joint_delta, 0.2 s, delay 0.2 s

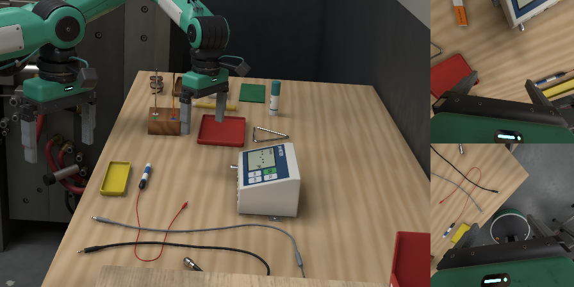R joints 109 15 -89 86 -72 97 -107, 572 13 191, 0 0 -100, 0 -100 0, 110. L joints -23 114 19 107 110 -79 24, 498 484 95, 0 0 -100, 0 -100 0, 110. Torso joints 462. Camera 1460 -709 659, -57 73 -37, 77 63 6

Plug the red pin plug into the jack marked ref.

R507498504494506508498500 L509502502498506490498500 T459
